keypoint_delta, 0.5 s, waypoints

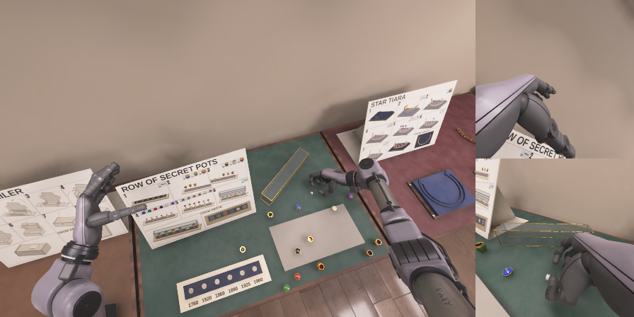R 323 847 338, -46 84 -29, -54 0 84, 11, tips 16 28 109, 23 65 110, 5 44 75, -11 40 66, -27 37 60. L -257 470 191, 73 13 67, 62 28 -73, 96, tips 15 12 123, 26 -105 124, 5 -106 125, -16 -106 122, -40 -102 103. Base. Head -17 60. Camera 877, 0 87 50, 100 0 0

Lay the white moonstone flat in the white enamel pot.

R489530495503501495497501502t500500500i500500500m500500500r500500500l500500500 Lt500500500
